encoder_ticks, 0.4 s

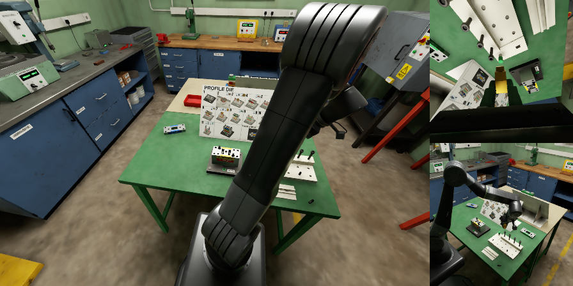R joints 33 31 80 30 77 71, 479 -213 1072, 20 46 -87, -92 40 0, 20. Torso joints 493. Base. Camera -89 14 1538, 70 13 -70, 18 -98 0
2428,2398,2954,2392,2929,2859,20,493,0,0,2048

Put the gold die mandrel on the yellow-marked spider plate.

2400,2392,3026,2636,3075,2710,0,494,0,0,2048
